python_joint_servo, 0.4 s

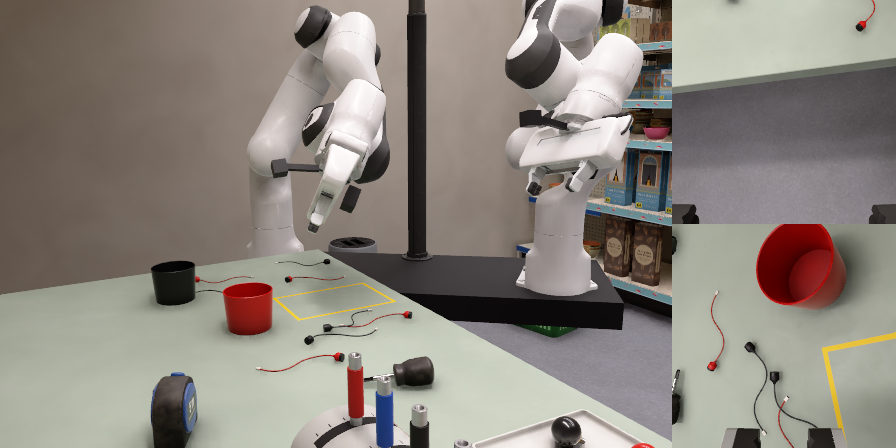R joints -70 -32 99 132 -4 19 -68, 595 -93 1007, 60 -23 -77, -78 -38 -49, 22. L joints 11 -19 -4 149 52 25 85, 546 291 1064, 47 -41 -78, -81 -56 -19, 80. Camera 1581 180 1223, -95 -23 -21, -23 97 -3
right.servo_j([-1.228, -0.561, 1.730, 2.303, -0.068, 0.328, -1.188])
right.gripper.move(0.022)
left.servo_j([0.200, -0.331, -0.076, 2.605, 0.901, 0.433, 1.482])
left.gripper.move(0.080)

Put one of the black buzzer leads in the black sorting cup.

right.servo_j([-1.474, -0.707, 1.982, 1.997, -0.227, 0.514, -1.525])
left.servo_j([0.199, -0.331, -0.076, 2.604, 0.898, 0.436, 1.483])
